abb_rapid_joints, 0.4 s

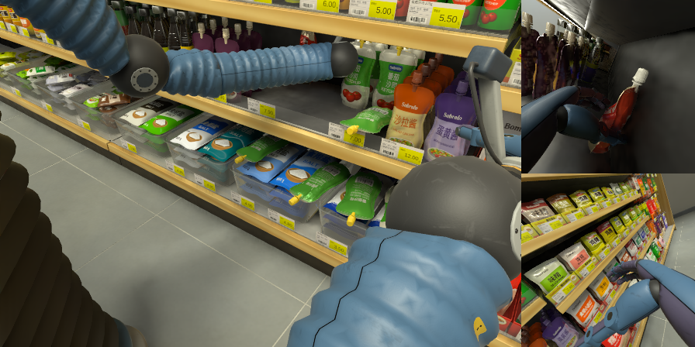R joints 30 24 -35 106 3 -32 110, 797 -17 657, 45 86 -26, 89 -46 0, 116, tips 15 -27 139, 23 111 142, 6 111 142, -11 111 137. L joints 40 17 10 54 117 87 -14, 763 786 486, 35 84 -41, 92 -40 -4, 73, tips 16 -19 148, 23 -106 142, 6 -106 142, -10 -110 138. Torso joints 209. Camera 468 -317 866, 10 81 -58, 99 -13 -2
T_ROB_R: MoveAbsJ [30.0,24.4,-35.1,105.8,2.8,-32.0,109.8], vmax, fine, tool0;
T_ROB_R: g_MoveTo 116.2;
T_ROB_R: Set_thumb [15.0,-27.0,138.7];
T_ROB_R: Set_index [23.0,110.7,142.2];
T_ROB_R: Set_middle [6.1,111.0,142.1];
T_ROB_R: Set_ring [-10.5,111.5,137.5];
T_ROB_L: MoveAbsJ [40.0,17.1,10.2,53.7,116.9,87.5,-13.7], vmax, fine, tool0;
T_ROB_L: g_MoveTo 72.7;
T_ROB_L: Set_thumb [15.9,-18.5,148.0];
T_ROB_L: Set_index [23.0,-106.1,142.3];
T_ROB_L: Set_middle [5.9,-106.3,141.7];
T_ROB_L: Set_ring [-10.2,-109.6,137.8];
Set_torso [209.2];

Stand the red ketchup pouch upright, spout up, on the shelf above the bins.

T_ROB_L: MoveAbsJ [39.2,17.2,10.9,54.8,116.9,88.0,-13.6], vmax, fine, tool0;
T_ROB_L: g_MoveTo 71.9;
T_ROB_L: Set_thumb [15.9,-19.4,148.0];
T_ROB_L: Set_index [22.9,-106.7,142.3];
T_ROB_L: Set_middle [5.9,-106.4,141.7];
T_ROB_L: Set_ring [-10.2,-109.7,137.8];
